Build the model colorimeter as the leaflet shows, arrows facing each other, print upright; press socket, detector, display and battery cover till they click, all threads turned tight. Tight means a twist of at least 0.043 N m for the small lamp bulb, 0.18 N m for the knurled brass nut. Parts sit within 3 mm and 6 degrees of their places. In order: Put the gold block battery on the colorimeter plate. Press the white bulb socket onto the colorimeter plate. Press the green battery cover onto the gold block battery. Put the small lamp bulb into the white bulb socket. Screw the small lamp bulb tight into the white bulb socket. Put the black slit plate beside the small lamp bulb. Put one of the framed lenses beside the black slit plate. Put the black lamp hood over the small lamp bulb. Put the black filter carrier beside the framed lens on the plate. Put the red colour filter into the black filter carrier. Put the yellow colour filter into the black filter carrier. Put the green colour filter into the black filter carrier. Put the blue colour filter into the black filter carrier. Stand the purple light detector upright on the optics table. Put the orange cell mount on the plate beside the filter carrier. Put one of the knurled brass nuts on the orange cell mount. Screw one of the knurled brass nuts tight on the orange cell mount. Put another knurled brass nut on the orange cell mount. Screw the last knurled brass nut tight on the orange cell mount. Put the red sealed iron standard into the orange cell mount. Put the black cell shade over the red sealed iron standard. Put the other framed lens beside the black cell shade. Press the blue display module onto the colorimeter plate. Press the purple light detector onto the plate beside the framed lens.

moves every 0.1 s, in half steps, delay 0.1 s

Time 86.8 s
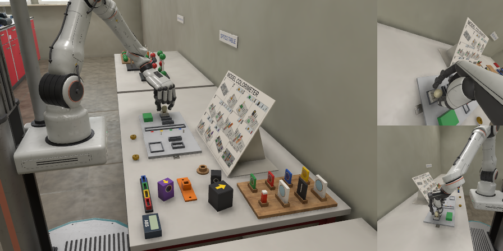C523 R469633614500600501585500447001t504550676i540582677m509563599r486559588l469558579e408503554

Rt508506500i496495499
Rt508504500i496496499
Rt509504499i496497498
Rt509504499i494497498
Rt511505498i493497498
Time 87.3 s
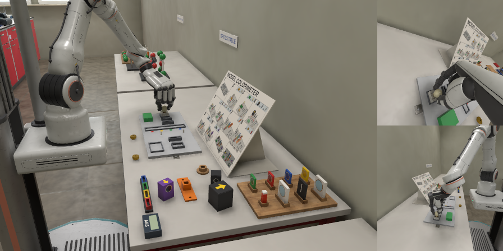C523 R469633614500600500585500447002t508549677i536582677m509563599r486559588l469558579e408503554

Rt512505498i493496498
Rt511506498i493495498
Rt510508498i494494498
Rt509509498i496493498
Rt504499500i497502500
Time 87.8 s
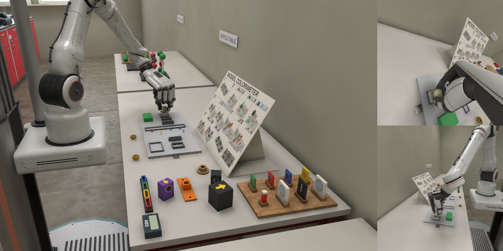C523 R469633614500600500585500447009t519544677i524586678m509563599r486559588l469558579e408503554

Rt502496500i499505500
Ri500505500
Rt495497500i505503500
Rt488501500i512499500
Rt483506500i516494500
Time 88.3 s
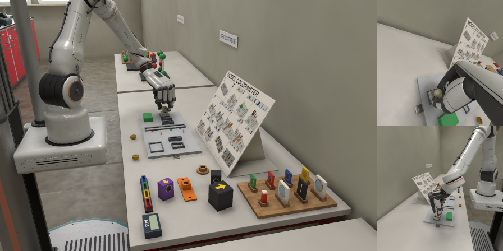C523 R469633614500600501585500447016t519540677i526592678m509563599r486559588l469558579e408503554

Rt485509499i513492499
Rt494509499i506492499
Rt503509499i499491499
Rt507509499i495491498
Rt508506500i495493499
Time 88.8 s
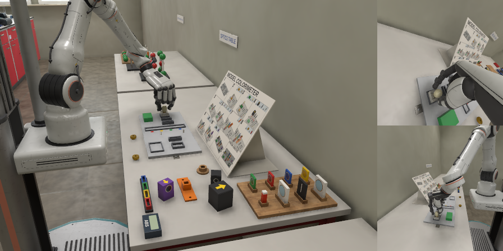C523 R469633614500600501585500447000t504550677i540581677m509563599r486559588l469558579e408503554

Ri496496499
Rt508504499i496496498
Rt509504499i495497498
Rt511504499i494497498
Rt512505498i493497498
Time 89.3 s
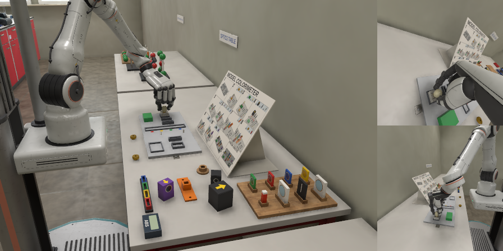C523 R469633614500600500585500447002t508549677i535582677m509563599r486559588l469558579e408503554

Rt512506498i493495498
Rt511507498i493494498
Rt510509498i495493498
Rt505500499i497501499
Rt503498499i499503499
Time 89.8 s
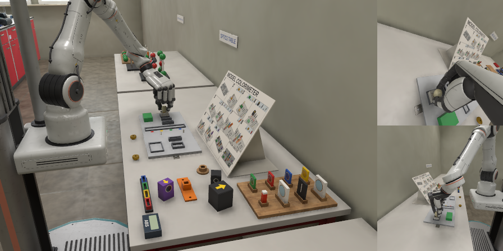C523 R469633614500600500585500447010t520544677i523587678m509563599r486559588l469558579e408503554

Rt501496500i500505500
Rt497497500i502503500
Rt490499500i509501500
Rt484504500i514496500
Rt484508500i515492500
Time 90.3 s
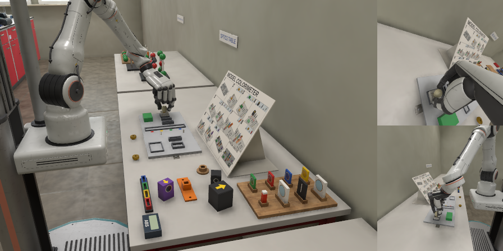C523 R469633614500600501585500447016t515540677i529591677m509563599r486559588l469558579e408503554

Rt491509500i509492500
Rt499509499i501492499
Rt506510499i496491498
Rt507509499i495491498
Rt507505500i496495499
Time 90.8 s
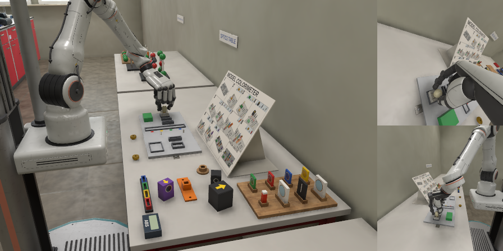C523 R469633614500600501585500447000t505551677i539580677m509563599r486559588l469558579e408503554

R500500498t508505500i496496499
Rt509504499i495497498
Rt511504499i494497498
Rt512504498i493497497
Rt512506498i493496498
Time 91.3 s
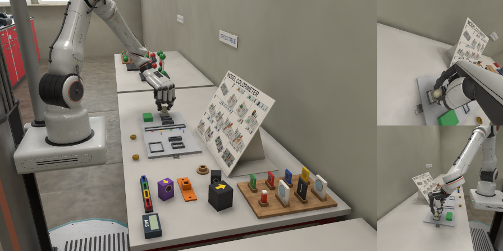C523 R469633614500600501585500447005t510547677i533584678m509563599r486559588l469558579e408503554

Rt512507498i494494498
Rt510508498i495493498
Ri496493498
R500498500t503498499i497502500
Rt501495499i499505500
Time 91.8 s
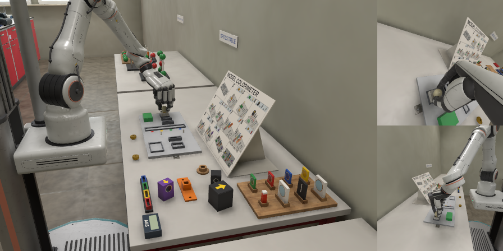C523 R469633614500600500585500447009t521544677i523587678m509563599r486559588l469558579e408503554

Rt500496500i501505500
Rt494498500i507503500
Rt487503500i513498500
Rt483507500i516493500
Rt487509500i511491500
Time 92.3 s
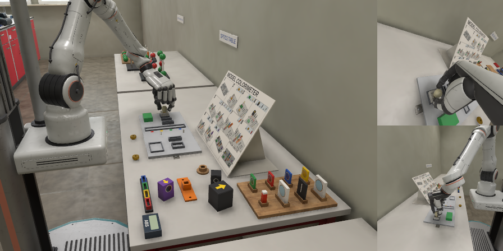C523 R469633614500600501585500447015t515541677i530591678m509563599r486559588l469558579e408503554

Rt495509500i504492499
Rt503509499i497492498
Rt507509499i495491498
Rt508506500i496494499
Rt508504500i496496499
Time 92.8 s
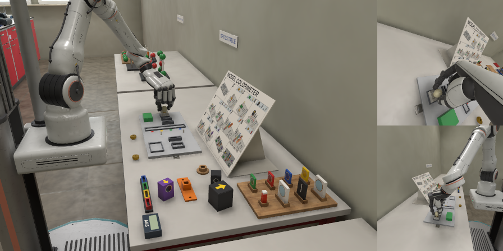C523 R469633614500600501585500447000t505552677i538579677m509563599r486559588l469558579e408503554

Rt509504499i496497498
Rt510504499i495497498
Rt511505498i494497497
Rt512505498i493496498
Rt512506498i493495498
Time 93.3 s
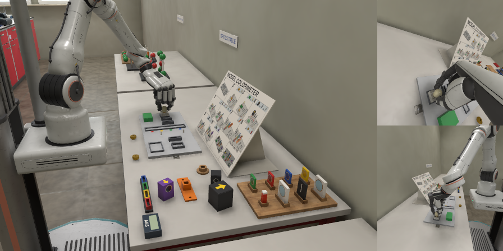C523 R469633614500600500585500447005t511547677i533584677m509563599r486559588l469558579e408503554

Rt511507498i494494498
R500498500t509508498i495493498
Rt504500500i496501500
Rt502497499i498504500
Rt501496500i500505500
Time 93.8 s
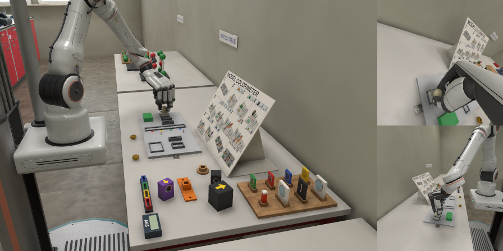C523 R469633614501600500585500447011t522543677i522588678m509563599r486559588l469558579e408503554

Rt497497500i504503500
Rt489500500i510500500
Rt483505500i515495500
Rt485508500i515492500
Rt493509499i508492499
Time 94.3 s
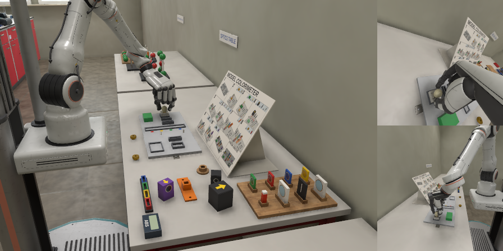C523 R469633614500600501585500447011t507543677i536588678m509563599r486559588l469558579e408503554

Rt501509499i500492499
Rt506509499i495491498
Rt507509499i495492498
Rt507505500i496496499
Rt508504500i496497499
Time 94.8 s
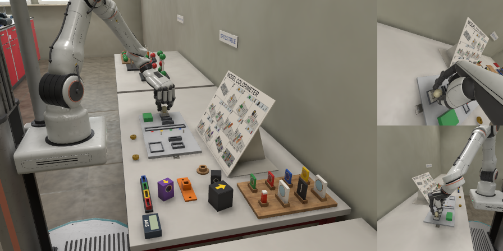C523 R469633614500600501585500447000t505551677i538579677m509563599r486559588l469558579e408503554

Rt509504499i495497498
R500500498t510504499i494497498
Rt511505498i493496498
Rt512506498i493496498
Rt512507498i494494498
